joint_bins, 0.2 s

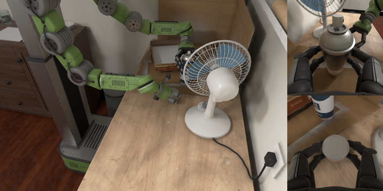R joints 2 7 6 82 65 -83 50, 589 -55 29, 41 61 -68, 83 -56 0, 52, tips 19 -32 146, 18 36 146, -18 35 146, -18 -32 146. L joints 12 32 10 46 98 -109 33, 648 93 126, 18 -87 -45, -98 -20 0, 57, tips 18 38 146, 18 -35 146, -18 -36 146, -18 39 146. Torso joints 746. Camera 663 -901 746, -20 73 -65, 97 24 -2

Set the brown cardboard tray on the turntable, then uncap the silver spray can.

128 128 128 128 128 128 127 75 127 123 131 129 135 133 129 135 133 129 121 134 128 128 128 128 128 128 128 86 128 128 128 128 128 128 128 128 128 128 128 128 128
